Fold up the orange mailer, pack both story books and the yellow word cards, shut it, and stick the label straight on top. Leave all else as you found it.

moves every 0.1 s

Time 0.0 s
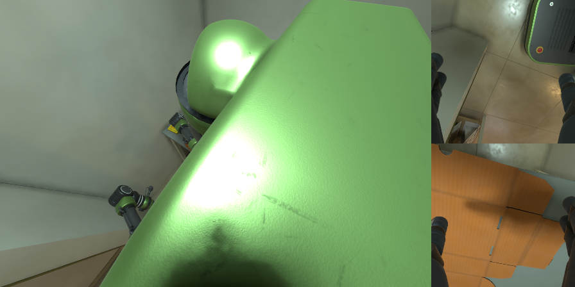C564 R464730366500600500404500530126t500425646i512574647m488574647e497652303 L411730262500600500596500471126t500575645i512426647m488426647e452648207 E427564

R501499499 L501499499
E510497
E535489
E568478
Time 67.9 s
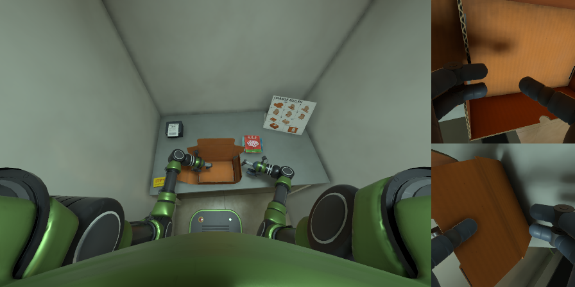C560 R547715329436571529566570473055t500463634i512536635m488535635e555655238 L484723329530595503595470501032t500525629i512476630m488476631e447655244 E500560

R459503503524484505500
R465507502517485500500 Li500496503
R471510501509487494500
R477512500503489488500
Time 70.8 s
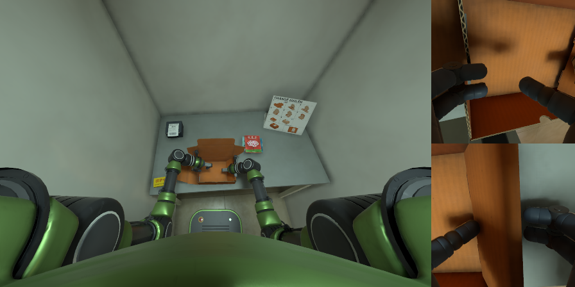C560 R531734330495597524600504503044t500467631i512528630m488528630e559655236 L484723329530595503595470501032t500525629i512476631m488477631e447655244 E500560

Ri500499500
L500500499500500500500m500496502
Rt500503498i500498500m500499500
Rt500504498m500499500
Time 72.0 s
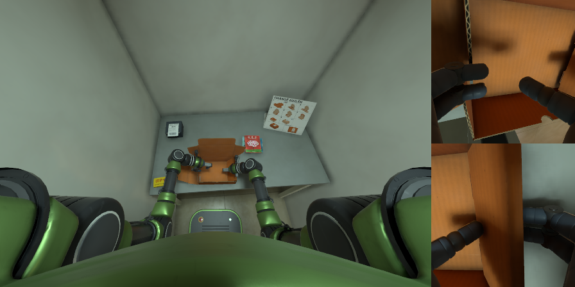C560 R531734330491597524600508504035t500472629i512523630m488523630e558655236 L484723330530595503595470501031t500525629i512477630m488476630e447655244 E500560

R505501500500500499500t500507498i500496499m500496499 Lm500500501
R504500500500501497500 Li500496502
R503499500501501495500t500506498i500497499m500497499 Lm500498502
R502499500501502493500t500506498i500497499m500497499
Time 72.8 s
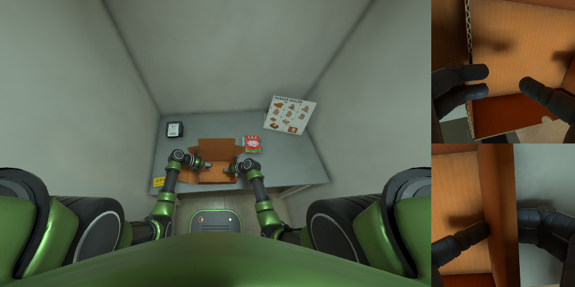C560 R533734331499597524600500502021t500480627i512517629m488517629e559655236 L484723330530595503595470501031t500525629i512477630m488478630e448655244 E500560

R500500499t500507498i500494499m500495499 L500500499500500500500
Rt500507497i500494498m500494498 Lm500496502
Rt500508497i500494498m500494498
Rt500509496i500493497m500493497 Lm500498501
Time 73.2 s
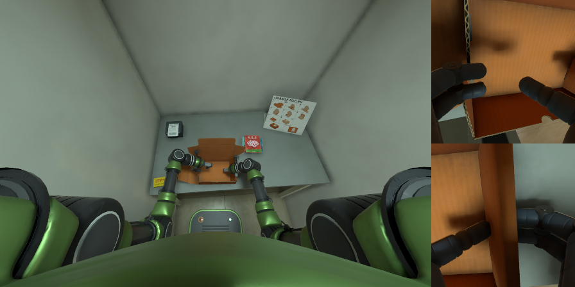C560 R533734330499597524600500502018t500481627i512516629m488516629e559655235 L484722330529596503596471501033t500525629i512475631m488475632e447655244 E500560

Ri500492497
Rt500510495m500492497 Lm500499500
Ri500491497
L500503499500500498500i500498501m500500499
R500499500t500511494i500491496m500491496 L501506498500500497500m500501500
L501506497i500498501m500501500
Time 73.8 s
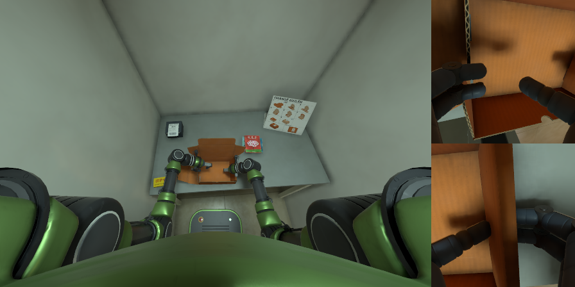C560 R533734330499597524600500502018t500481627i512516629m488515629e559655236 L484723330530595503595470501033t500525629i512476630m488475631e447655244 E500560

Rt500512494i500490496m500490496 L501506497i500498502
R500500500 L500506497
Rt500513493i500489495m500489495
hold
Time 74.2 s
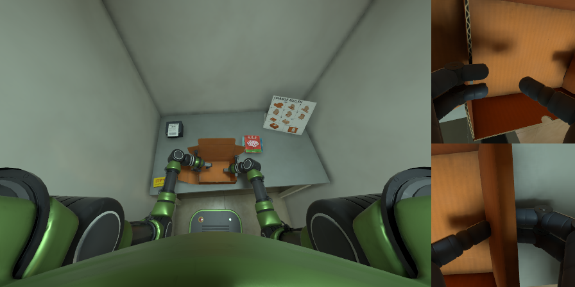C560 R533734331499597524600500502017t500481627i512515629m488515629e559655236 L484723330530595503595470501031t500525629i512477630m488478630e447655244 E500560

Rt500514492i500488494 Li500496503
Li500495503m500497502
Rt500515492m500488494
Rt500514492m500489494
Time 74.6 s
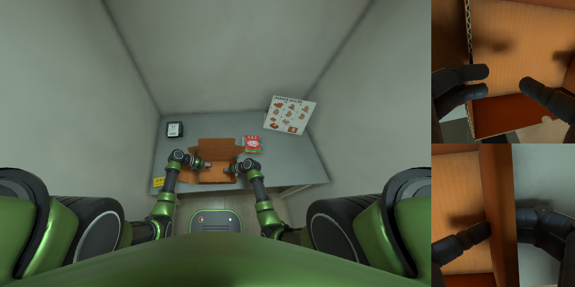C560 R533734331499597524600500502017t500481627i512515629m488515629e559655236 L484723330530595503595470501030t500525629i512478630m488478630e447655244 E500560

R499500500t500507497i500494498m500494498 Li500494503
R497501499t500499500i500499500m500499500 Lm500496502
R496504499498501498500t500498500i500501500m500501500
R496507499494501495500t500496500i500503500m500503500
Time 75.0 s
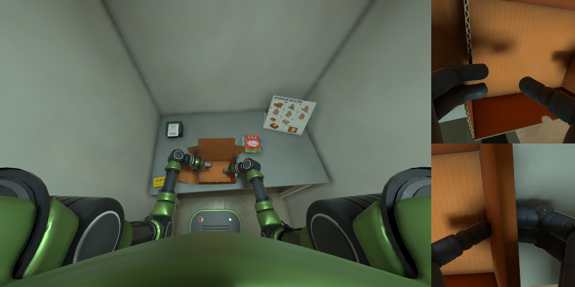C560 R532734331500597524600499502019t500480627i512517630m488517630e558655236 L484723330530595503595470501031t500525629i512477630m488477630e447655244 E500560

R497509500492501494500t500497500 Li500494503
R497507500492501493500 Li500494504m500497503
R498504500495501495500
R499502500497501497500 Li500494504
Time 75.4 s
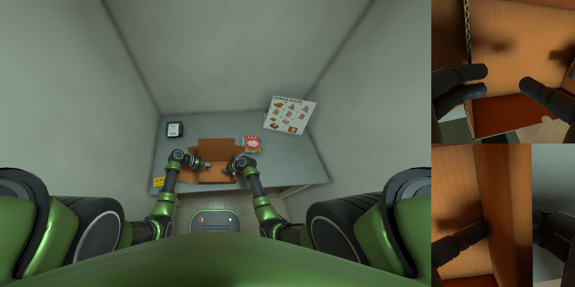C560 R532737330508599515600492501026t500477627i512520630m488520630e558655241 L484723330530595503595470501032t500525629i512476630m488476631e447655244 E500560

Ri500498499m500498499
Rm500497499 L501506497499500498500
Ri500497499 Lm500498501
hold
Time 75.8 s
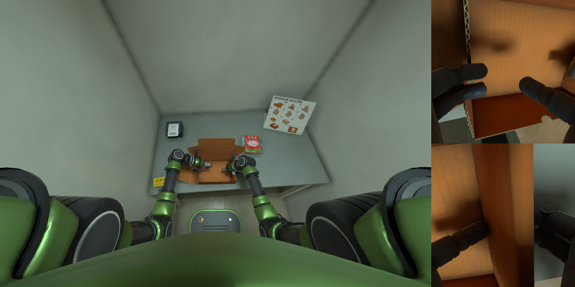C560 R532737331509599514600491500025t500477627i512520630m488520630e558655242 L484723330530595503595470501032t500525629i512476631m488476631e447655244 E500560

Rm500497499
Ri500497499
Rt500501500
Rt500503499i500496499m500496499
Rt500510496i500492497m500492497 Li500495502m500499501
Rt500516492i500488495m500487495
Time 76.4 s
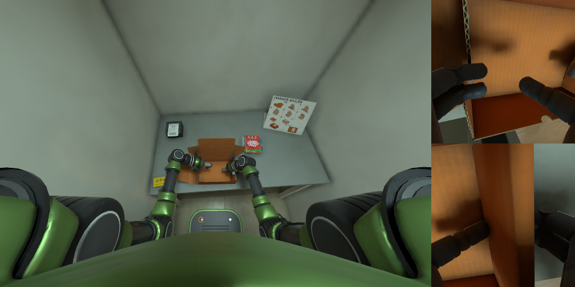C560 R532737331509599514600491500022t500479627i512519629m488519629e558655242 L484723330530595503595470501032t500525629i512476631m488476631e447655244 E500560

hold
Ri500487495m500487495
R500500499t500512493i500487494m500487494
Rt500511494i500487494m500487494
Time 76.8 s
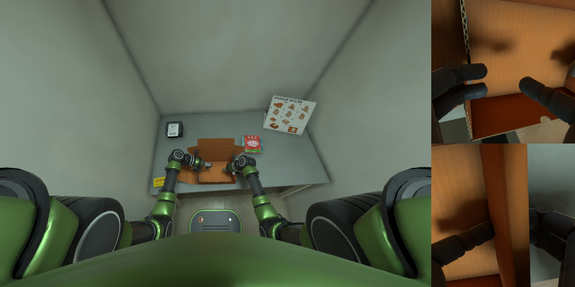C560 R532737330509599514600491500013t500485625i512515628m488515628e558655242 L484723330530595503595470501032t500525629i512476631m488477631e447655244 E500560

R500500499t500511495i500488495m500488495
R499499500500499502500
R500499500500499506500i500489496m500489496
R499498500500499509500t500509496i500489497m500489497 Li500496503
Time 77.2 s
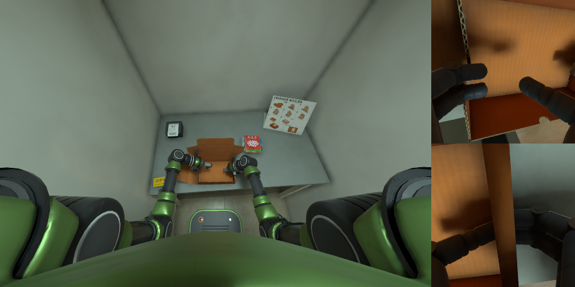C560 R533737330505599514600495501004t500489625i512511627m488510627e558655242 L484723330530595503595470501032t500525629i512476631m488477631e447655244 E500560

R500498499500499510500
R500498499500498509500t500509495i500490496m500490496 Lm500497501
R499499500500499506500t500511494i500489495m500489495
R499499500t500512493
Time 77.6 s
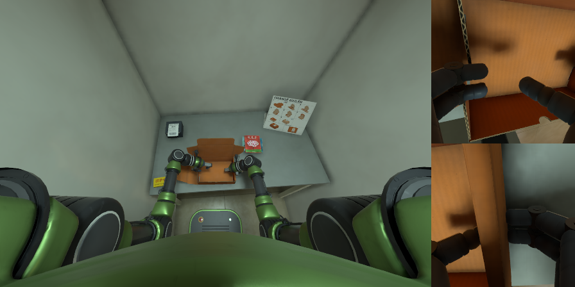C560 R533737330495599514600505502005t500488627i512510628m488510629e558655242 L484723330530595503595470501031t500525629i512477631m488477630e447655244 E500560

hold
hold
R499497500514500498500t500511493i500490495m500490495
R499495500527501496500t500507496i500493497m500493497 Li500495503m500497502
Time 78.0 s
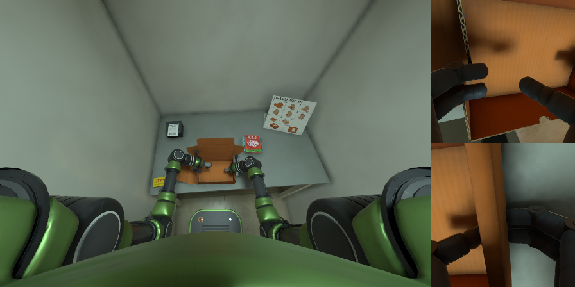C560 R533737330496598522600503503004t500488627i512510629m488510629e558655240 L484723329530595503595470501031t500525629i512477631m488476630e447655244 E500560

R499495499531501496500t500505497i500495498m500494498
R500496499528501498500t500503498i500496498m500496499 L500505497i500494503
R500499499524501499500t500502499m500497500
R500502499522501499500t500502499i500497498m500498500 Li500494502
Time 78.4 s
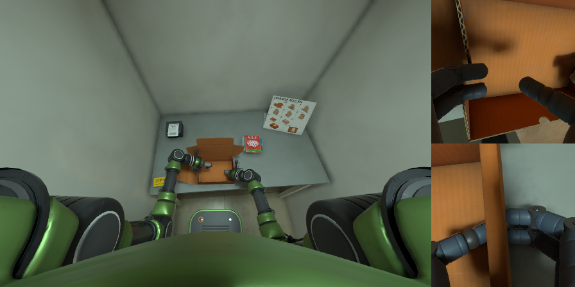C560 R533736332500585552600499502005t500487628i512510630m488510629e560653226 L484723330530595503595470501032t500525629i512476631m488476631e447655245 E500560

R500504499518502498500t500502499
R500506499513503497500t500501499i500498498 Lm500498502
R500507499509503496500m500499500
R500510498t500502499m500498500
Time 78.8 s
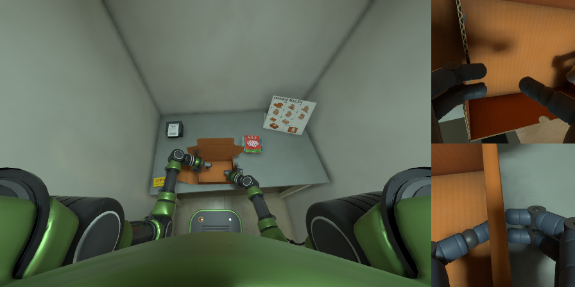C560 R533736332504578562600496499006t500486628i512510629m488510629e561652222 L484723330530595503595470501032t500525629i512475631m488476631e447655245 E500560

R500511498505502497500i500498500 Li500496502
R499511498
R499511498506501499500i500499500
hold
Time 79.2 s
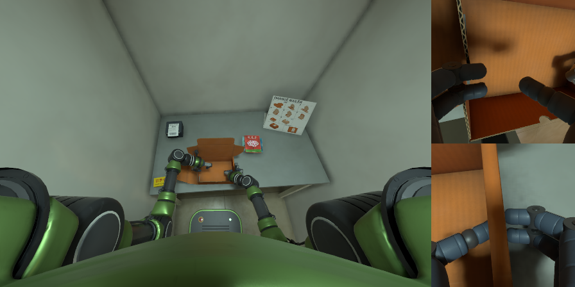C560 R534736332505579561600496498006t500486628i512509630m488509630e562652223 L484723330530595503595470501032t500525629i512475631m488476631e447655245 E500560

Rt500502500 Li500497502
hold
hold
R498506499505500500500t500507497i500496498m500496498 Li500497502
R499502499503499500500t500512493i500492496m500492496
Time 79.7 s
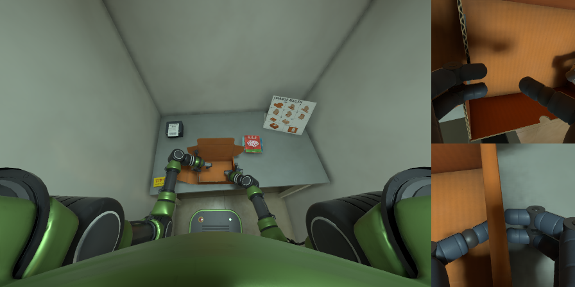C560 R534736332504580560600496498005t500486628i512509629m488509629e562652223 L484723330530595503595470501032t500525629i512476631m488477631e448655245 E500560

Rt500516490i500489494m500489494 Li500497502m500497501
Rt500515490
Rt500515490i500489494m500488494
Ri500488493m500488493
hold
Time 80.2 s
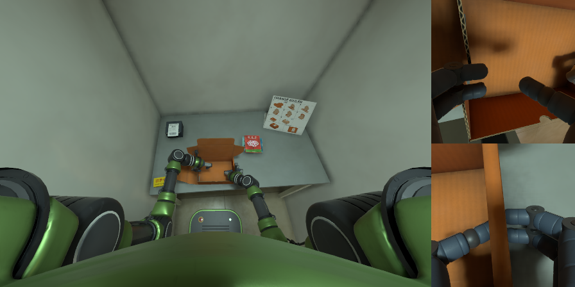C560 R533736332504580561600496499004t500488628i512508630m488508630e561652222 L484723330530595503595469501032t500525629i512477630m488475631e447655244 E500560

hold
Lm500499501
hold
L500504498t500496500i500502501m500503500
L500499498t500497499i500501500m500502499
L499492498t500492496i500506498m500506498
L497479498t500486493i500510496m500511496
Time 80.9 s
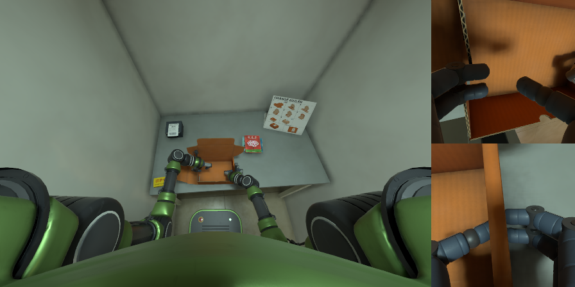C560 R533736332504580560600496499004t500488628i512508629m488508630e562652222 L484722329531595502595469501026t500521628i512479630m488478630e447655244 E500560

R500501499 L492468498500499499500t500485492i500512495m500512495
R504498499 L485463497497493499500t500490496i500509497m500509497
R509496499 L478465495493487498500t500509506i500494503m500495503
R517496500 L473474493490479497500
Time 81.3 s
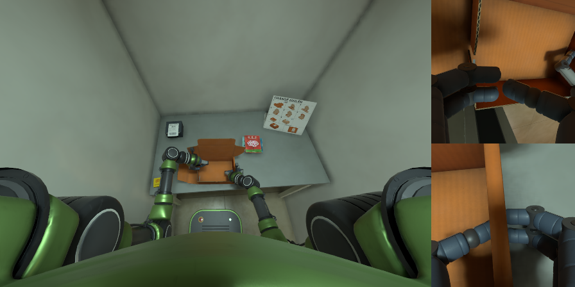C560 R535736331504579561600496499003t500488628i512508629m488508630e561652221 L479710328532595502594468509004t500509623i512489627m488488627e448655240 E500560

R522497500 L469483492487473496500m500492504
R518501500t500513492i500489494m500490494 L467490491485469496500
R510504500t500510494i500492495m500492495 L467492491485468495500
R503504500 L467492491485468496500
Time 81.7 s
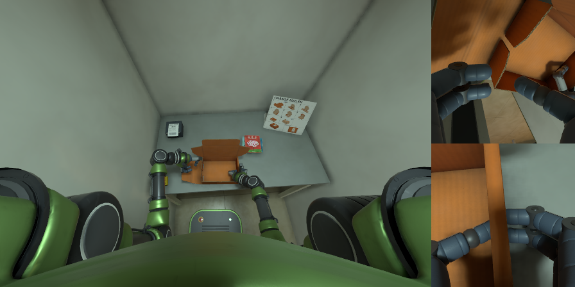C560 R541736332504578563600496499004t500487628i512508630m488508630e559652220 L468705326538593498582468546023t500520629i512480630m488481631e449654234 E500560

Rt500512493i500491495m500491495 L467492491485468496500
Rt500513492i500489494m500490494 L467493490485468496500
Rt500515490i500488493m500488493 L467494491486469496500
L467504492487473497500
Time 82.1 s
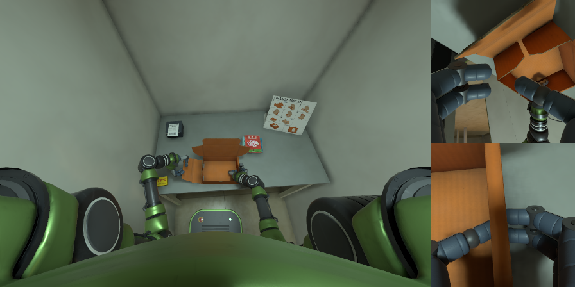C560 R541736332504579562600496498004t500488628i512508630m488508630e559652220 L456703323544590497555475579023t500521630i512480630m488480631e453654230 E500560

L467516494490479498500
L468535496494487499500
L471549498
L480552498
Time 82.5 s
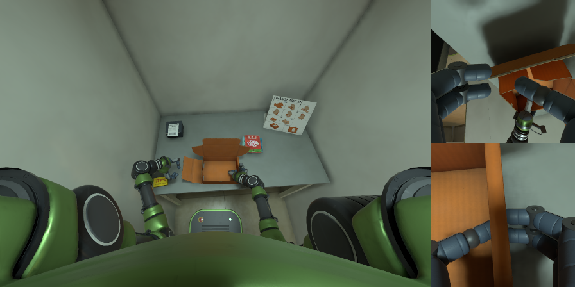C560 R541736332505579562600496498004t500488628i512508630m488508630e559652221 L445713321547588498538482591023t500521630i512480630m488480631e454654233 E500560

L489545499
L496529499
hold
L500503499500500501500
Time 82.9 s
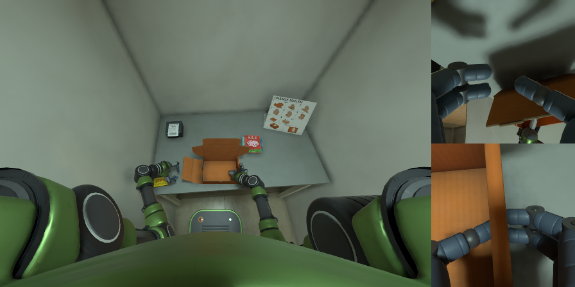C560 R541736332505579562600496498004t500488628i512508630m488508630e559652220 L442725321547588498538482591023t500521630i512480630m488480631e453654236 E500560

hold
hold
L501500500
Lt500505500i500496500m500496500
L505502504499501500500t500513501i500488501m500487501
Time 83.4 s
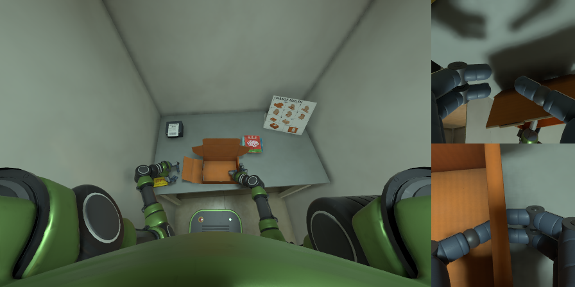C560 R541736332505579562600496498004t500488628i512508630m488508630e559652220 L442725321546589498538482591025t500521630i512480630m488480631e453654236 E500560

L509501508500503500500t500516505i500485505m500484505
L515494509510509499500
L519485507521515496500i500493504
L526480506531520494500t500502501m500498501
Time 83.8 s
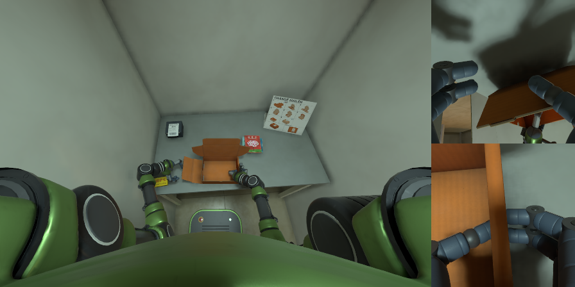C560 R541736332505579561600496498004t500488628i512508630m488508630e559652220 L447724324548588502546473584054t500536634i512465635m488465635e452655236 E500560

L532479507536523493500
L538482508537523493500
L543485509536523492500
L547490510533521493500
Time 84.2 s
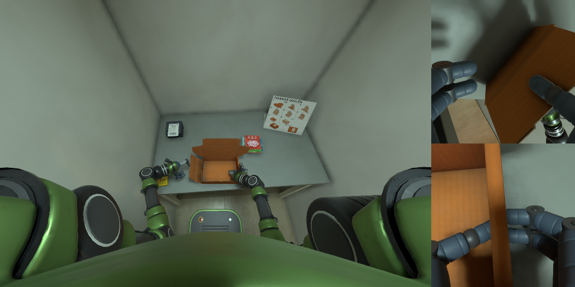C560 R541736332505579562600496498004t500488628i512508630m488508630e559652221 L459717327558578524562439549055t500537634i512465636m488464635e453654234 E500560

L549494510531520493500
L546499507528518494500
L541503504524516495500
L535507503517514500500
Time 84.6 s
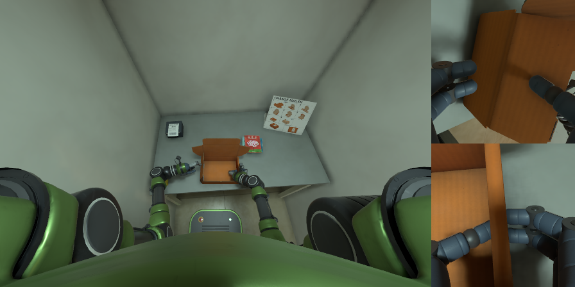C560 R541736332505579562600496498004t500488628i512508630m488508630e559652220 L476715330570563534564424510055t500537634i512465636m488464635e450655237 E500560

L529510502509513506500
L523512500503511513500
R500502499 L518513497499508517500
L513512496497507520500t500501501
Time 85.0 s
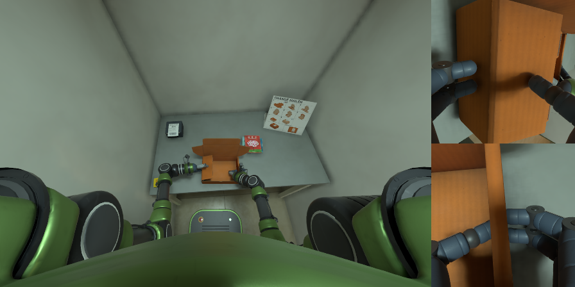C560 R541736332505579561600496498004t500488628i512508630m488508630e559652220 L485720331566569529573432495055t500536634i512465636m488464635e449655239 E500560

L508511497497506521500t500501501
L506509498498505522500
L505509499499503522500
L505508499499501522500
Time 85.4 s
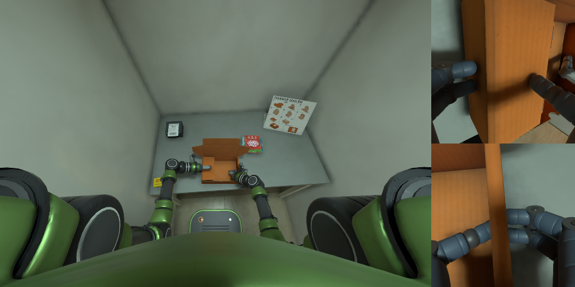C560 R541736332505579561600496498004t500488628i512508630m488508630e559652220 L487724330548585523588453491056t500538635i512465636m488464635e448655238 E500560

L504507500500499521500
L502504500500499514500
L501502500501499507500
Lt500499500
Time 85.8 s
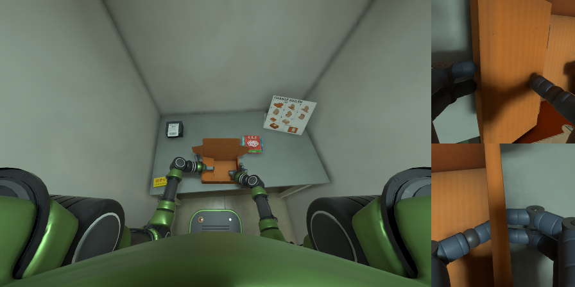C560 R541736332505579561600496498004t500488628i512508630m488508630e559652221 L487726330531592523595470492056t500538635i512464636m488464635e447655236 E500560

hold
hold
L502511501500497512500i500504495m500504495
L502521502499495522500i500505495m500505495
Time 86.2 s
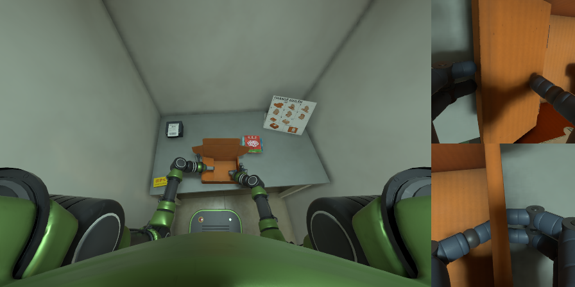C560 R541736332505579561600496498004t500488628i512508630m488508630e559652221 L487727330527593523596474493055t500537635i512465635m488465635e447655236 E500560

L501524503500494526500m500505496
L499521503501494522500t500495499i500501501m500501501
L497514502501496515500t500494498
L496508500t500493497i500502500m500501500
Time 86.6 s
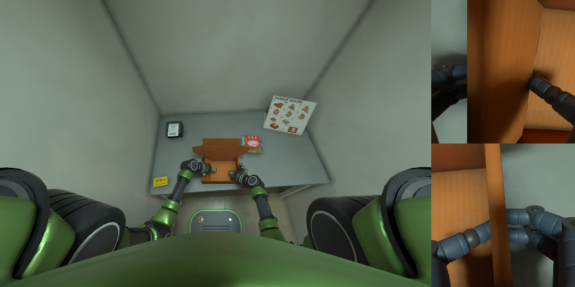C560 R541736332505579561600496498004t500488628i512508630m488508630e559652221 L486735331499597524600501500049t500534634i512468632m488468632e446655238 E500560

L495503499500500501500t500497498i500502499m500502499
L495500499500501496500
L495498499500502493500
L496497499500502492500t500497496i500502498m500503498
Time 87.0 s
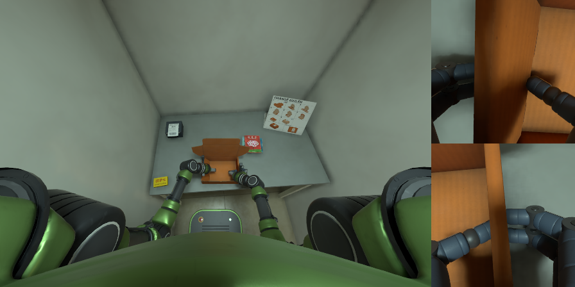C560 R541736332505579561600496498003t500488628i512508630m488508630e559652220 L485735331501597524600499499046t500533632i512470632m488470631e446655238 E500560

L496497500500502492500
L497498500t500496497
Rt500514491i500488492m500488492 Lt500496498i500502500
L499499500500500499500t500496499i500502500m500502500
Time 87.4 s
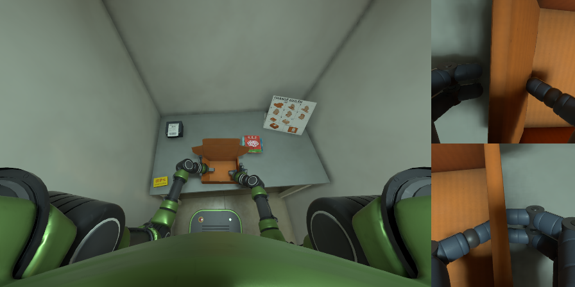C560 R541736332504579562600496498003t500488628i512508630m488508630e559652220 L484734331508597524600492497043t500532629i512472630m488472630e446655238 E500560

Li500502500
Lt500496499i500502500m500502500
R500500499500500500500 Lt500496499
Lt500496499i500502500m500501500
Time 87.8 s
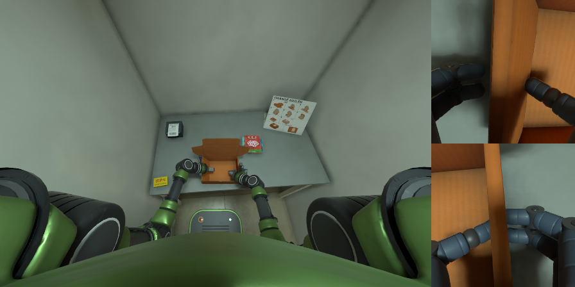C560 R541736332505579561600496498003t500487628i512508629m488508630e559652221 L484734331509597524600492498039t500530629i512474630m488474630e446655238 E500560

Lt500496499m500501500
Lt500496499m500502500
Lt500496499i500501500
Lt500496499i500501500
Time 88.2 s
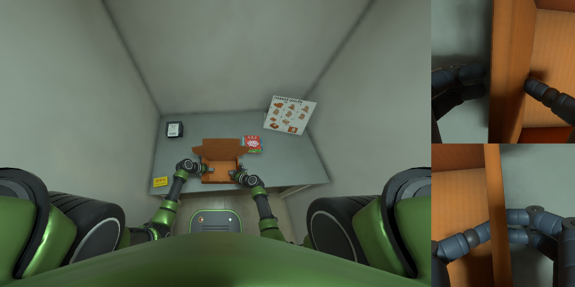C560 R541736332505579561600496498003t500487628i512508629m488508630e559652220 L484734331509597524600492498037t500529629i512475630m488476630e446655237 E500560

Lt500496499i500501500m500501500
Lt500496499i500501500m500501500
Lt500496499i500501500m500501500
R500500499502500500500 Lt500496499i500501500m500501500
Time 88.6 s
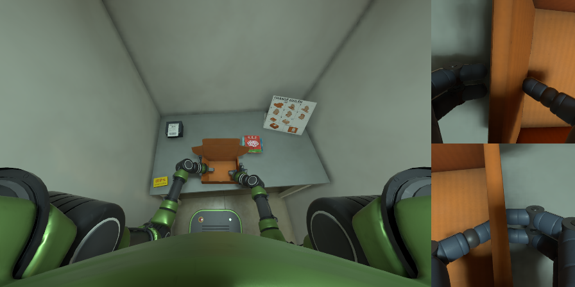C560 R541736332505579561600496498003t500487628i512508629m488508630e559652220 L484734331509597524600492498034t500528629i512476630m488477629e446655237 E500560

R501501499504500500500 L499498499i500502500m500501500
R501502499504499500500 L497498499t500496499m500501500
L495499499m500501500
L495500499500500501500t500496498i500501500m500502500
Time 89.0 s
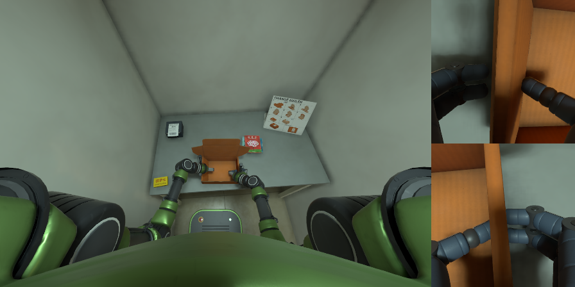C560 R541736332504578562600496498003t500487628i512508629m488508629e559652220 L483734331509597524600492498032t500526629i512478630m488478629e446655237 E500560

L496500500500499503500t500495498i500502500m500502500
L498500500500499505500t500494498m500502500
R501502499503500500500 L499500500500498507500t500494498i500502500m500502500
L499499500500499506500t500493498i500503500m500503500
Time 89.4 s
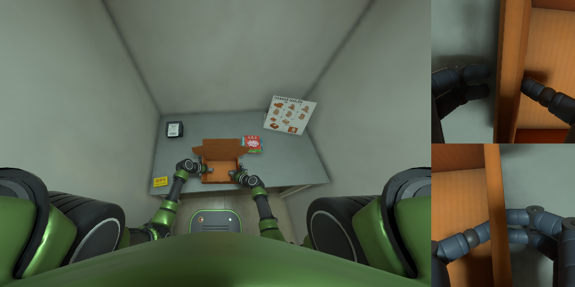C560 R541736332504578562600496498003t500487628i512508629m488508629e559652220 L482734331504597524600497499028t500525629i512480630m488480629e446655237 E500560

Lt500493497i500503499m500503499
Lt500492497i500503499m500503499
Lt500492497i500503499m500503499
Lt500491497i500503499m500503499
